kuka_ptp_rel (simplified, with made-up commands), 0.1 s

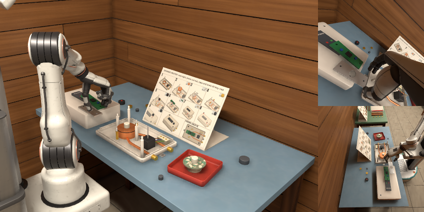R joints -52 -6 121 -55 56 61, 433 326 132, 0 -1 -100, 100 -1 0, 63, tips 21 24 176, 34 109 178, 9 109 178, -14 57 94, -30 56 84. Torso joints 441. Base. Camera -384 -929 787, 64 65 -41, 72 -70 2

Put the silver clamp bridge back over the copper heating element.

PTP_REL {A1 -0.13, A2 0.65, A3 0.51, A4 -0.49, A5 -0.94, A6 1.47}
GRIP(63.1)
